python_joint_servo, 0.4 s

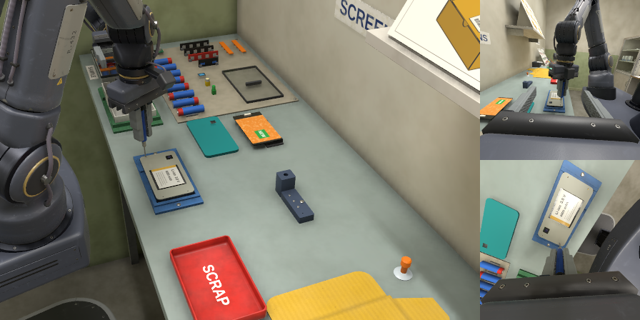R joints -26 24 7 123 -27 48 124, 322 -63 79, 0 0 -100, -94 -33 0, 12. L joints 20 38 1 110 53 89 -148, 371 100 163, -21 -98 0, -98 21 0, 94. Torso joints 499. Base. Camera -14 -908 640, 46 68 -58, 83 -55 1
right.servo_j([-0.461, 0.416, 0.122, 2.146, -0.467, 0.834, 2.172])
right.gripper.move(0.012)
left.servo_j([0.350, 0.656, 0.025, 1.911, 0.925, 1.549, -2.583])
left.gripper.move(0.094)
torso.move(0.499)
base.move(0.000, 0.000, 0.000)

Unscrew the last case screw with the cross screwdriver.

right.servo_j([-0.598, 0.420, -0.043, 2.147, -0.390, 0.803, 2.808])
right.gripper.move(0.000)
